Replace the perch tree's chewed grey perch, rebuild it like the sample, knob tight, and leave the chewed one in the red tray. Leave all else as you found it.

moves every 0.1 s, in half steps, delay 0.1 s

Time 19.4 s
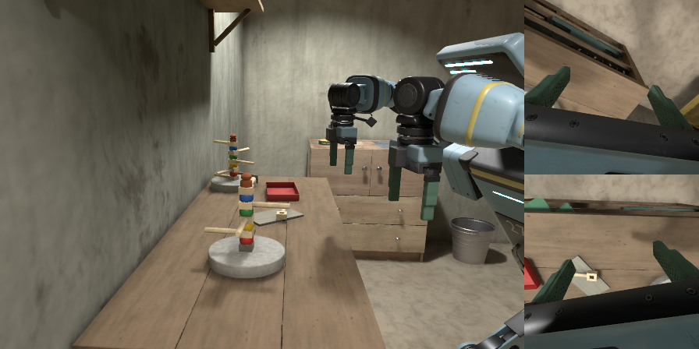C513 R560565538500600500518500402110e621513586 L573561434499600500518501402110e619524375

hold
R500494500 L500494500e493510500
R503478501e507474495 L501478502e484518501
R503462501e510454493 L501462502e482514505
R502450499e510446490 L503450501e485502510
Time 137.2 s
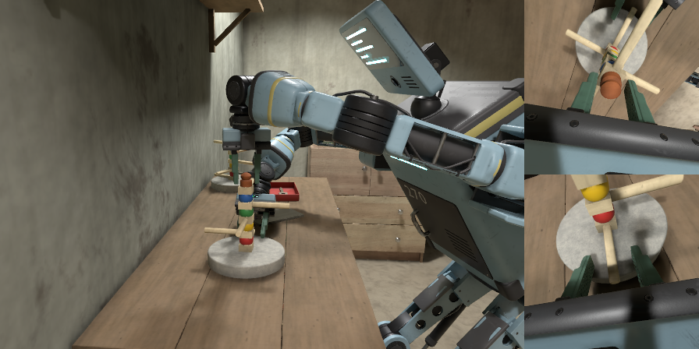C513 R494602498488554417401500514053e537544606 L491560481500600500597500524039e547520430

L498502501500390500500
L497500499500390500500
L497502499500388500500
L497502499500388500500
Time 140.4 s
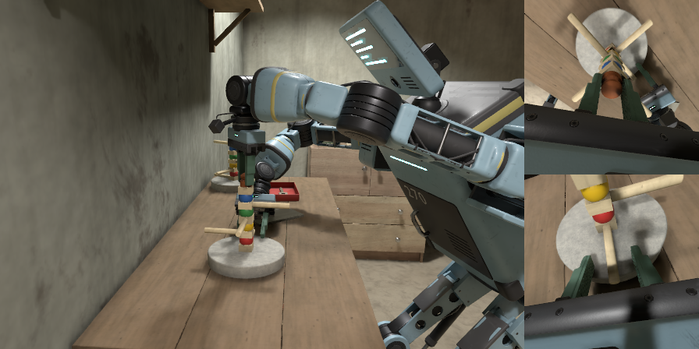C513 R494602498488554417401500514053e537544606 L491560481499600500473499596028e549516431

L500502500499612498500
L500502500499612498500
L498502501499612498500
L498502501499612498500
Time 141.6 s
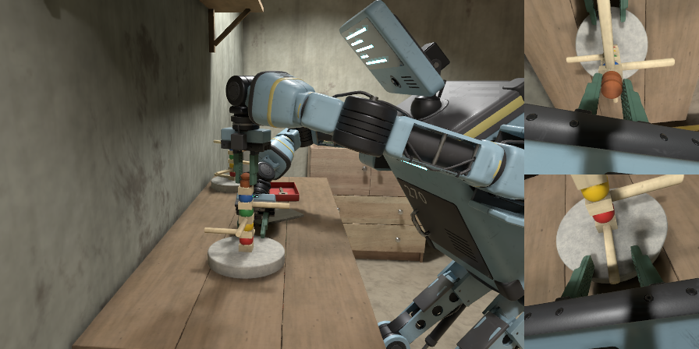C513 R494602498488554417401500514053e537544606 L491560481499600500585501447028e547520430

L498502501501612497500
L498502501499610498500
L498502501499610498500
L498502501499602498500
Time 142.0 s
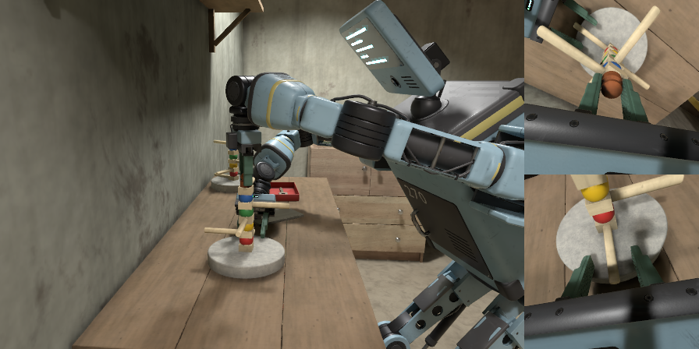C513 R494602498488554417401500514053e537544606 L491560481499600500507500400028e546522430

L498502501499582498500
L498502501499564498500
L498502501499556498500
L498502501500544500500
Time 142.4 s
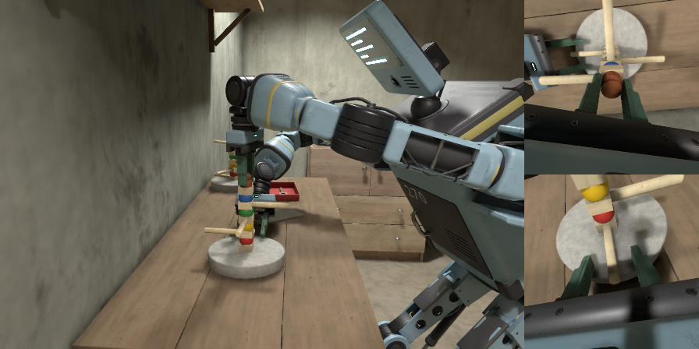C513 R494602498488554417401500514053e537544606 L491560481500600500451500413028e546523430

L498502501500524500500
hold
hold
L498502501500500500511
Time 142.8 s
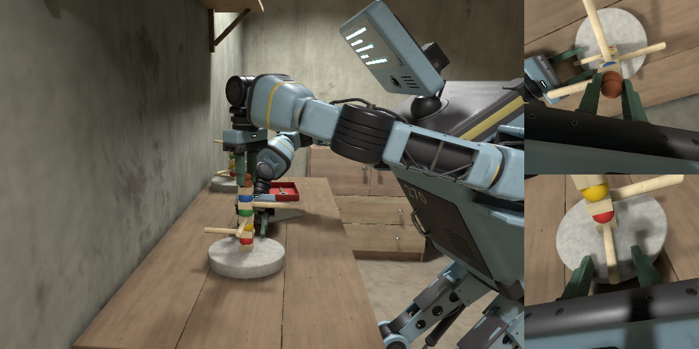C513 R494602498488554417401500514053e537544606 L491560481499600500438500421028e546523430

hold
hold
hold
L497502499499498498500
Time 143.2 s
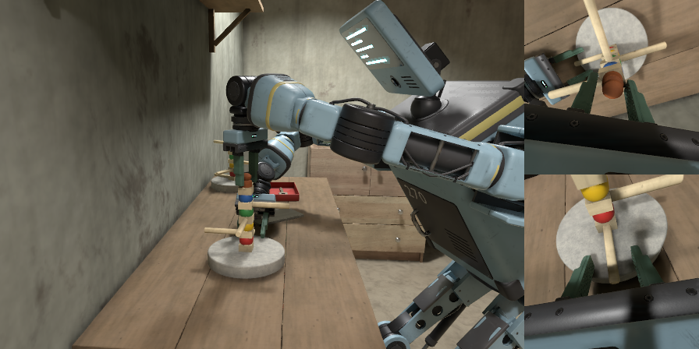C513 R494602498488554417401500514053e537544606 L491560481499600500438500422039e546524430

L497502499500464500500
L497500499500418500500
L499500498500394500500
L498502501500390500500
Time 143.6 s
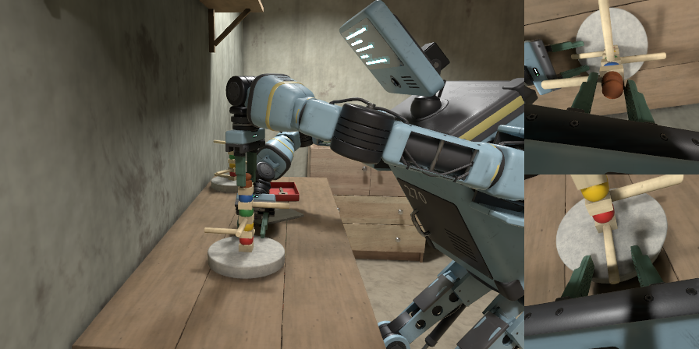C513 R494602498488554417401500514053e537544606 L491560481500600500473500404039e546523430

L497502499500390500500
L497500499500390500500e503488501
L497500499500390500500
L497502499500390500500
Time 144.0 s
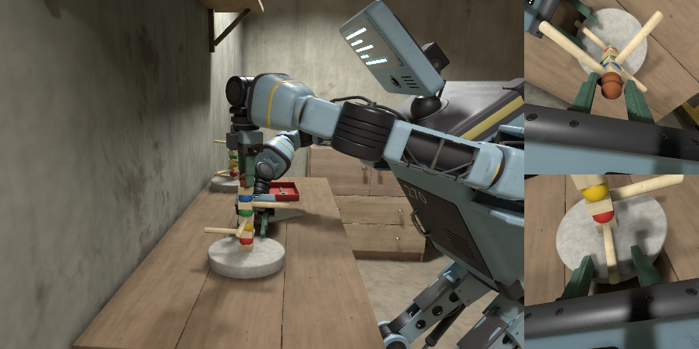C513 R494602498488554417401500514053e537544606 L492560481500600500553500415039e547521430

L497502499500390500500
L497502499498388501500
L497502499498388501500
L498502501500390500500
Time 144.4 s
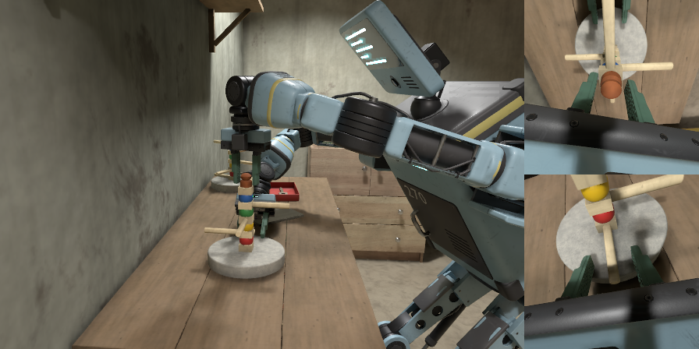C513 R494602498488554417401500514053e537544606 L492560481500600500598500482039e547520430

L498502501500390500500
L497502499500390500500
L497500499500390500500
L497500499500390500500e506484501
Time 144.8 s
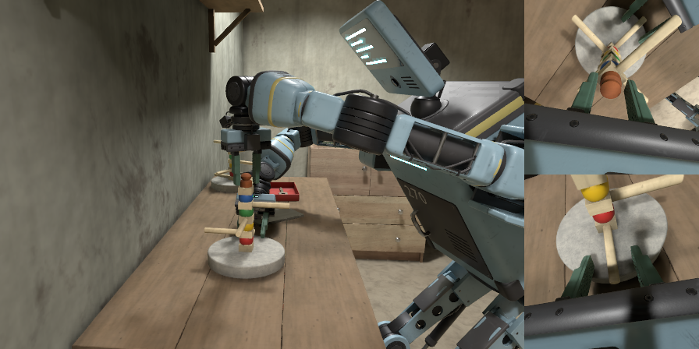C513 R494602498488554417401500514053e537544606 L492560481500600500580500560039e548519430

L497502499498390501500
L498502501498388501500
L498502501500388500500
L497500499500390500500
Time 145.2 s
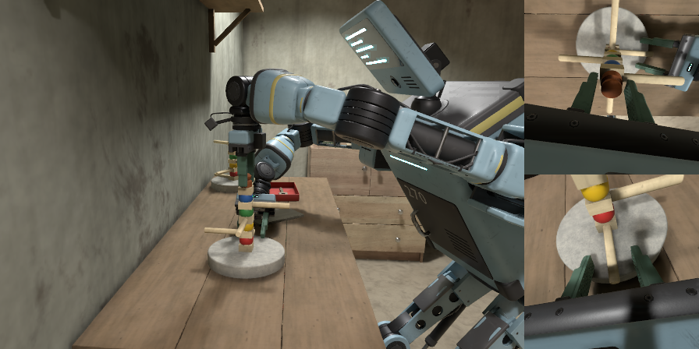C513 R494602498488554417401500514053e537544606 L492560481500600500509500600039e549516431

L497502499500390500500
L497502499500392500500
L498502501500428500500
L497502499500472500500
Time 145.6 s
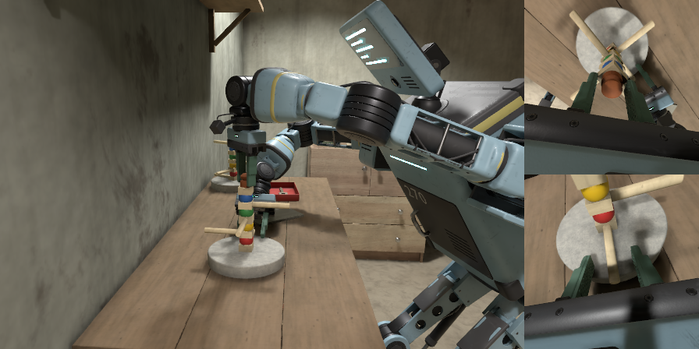C513 R494602498488554417401500514053e537544606 L492560481500600500441500581039e549515431

L497502499500494500500
L497500499500500500480
hold
hold
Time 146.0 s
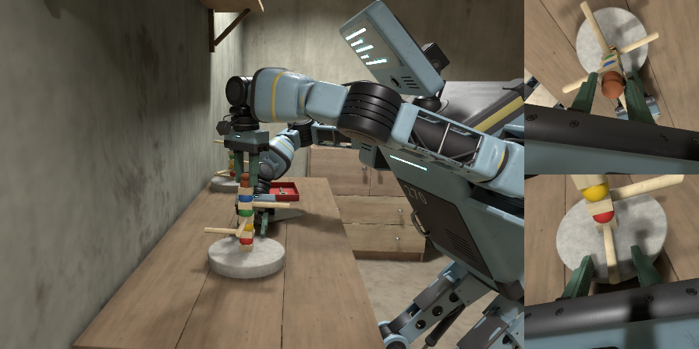C513 R494602498488554417401500514053e537544606 L491560481500600500431499573028e549515431

hold
hold
L498502501500520500500
L498502501499544498500
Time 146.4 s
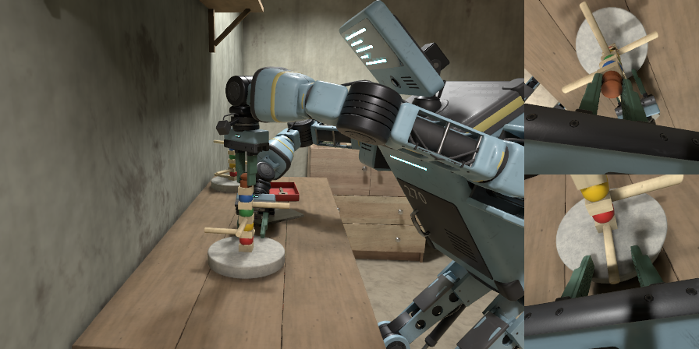C513 R494602498488554417401500514053e537544606 L491560481499600500435499576027e549515431

L498502501499556498500
L498502501500558500500
R498502501500500500500 L497502499500498500500
hold
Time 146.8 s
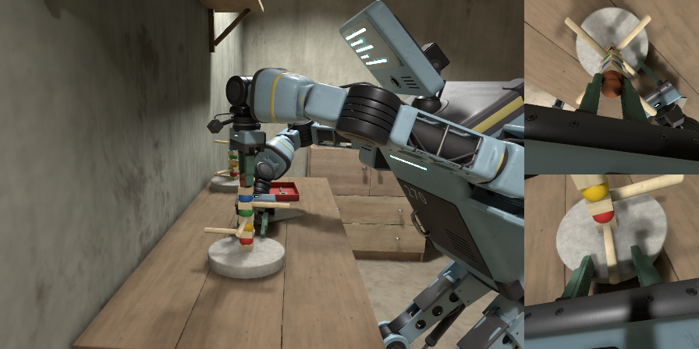C513 R494602498488554417401500514053e537544606 L492560481500600500461500592027e549516431

hold
hold
R500502500
hold
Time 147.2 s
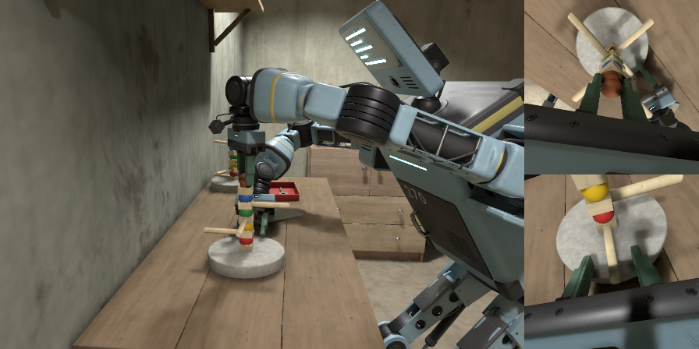C513 R494602498488554417401500514053e538544606 L491560481500600500452500588027e549516431

R500506500
R500512500
R498516501 L497502499500508500500
R498520501 L497502499500522500500
R501522502 L497502499500526500500
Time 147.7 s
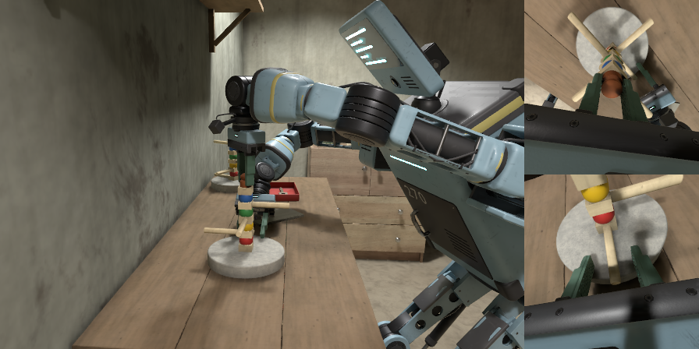C513 R494602498488553416401500514053e538545606 L491560481500600500455500589027e549516431

hold
hold
hold
hold
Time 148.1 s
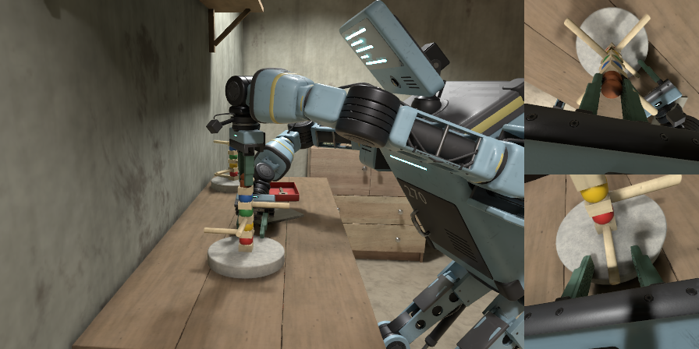C513 R494602498488552416401500515053e538546606 L491560481500600500462500593027e549516431

hold
L497504499
hold
hold
L497504499500502500514
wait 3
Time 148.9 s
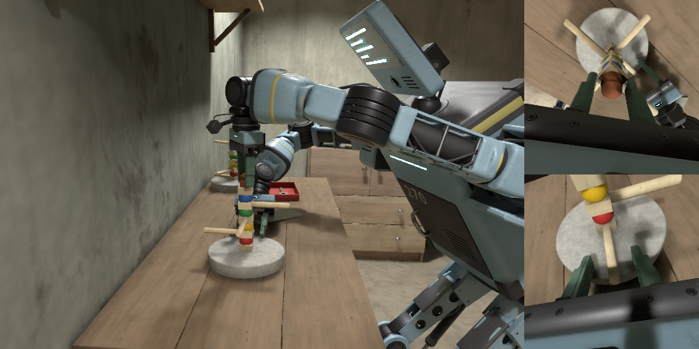C513 R494602498488552416401500515053e538546606 L491560481500600500463500593041e549516431

R501518502 L497500499500502500512
R501510502
R502498503 L497488499
R502482511 L498458501
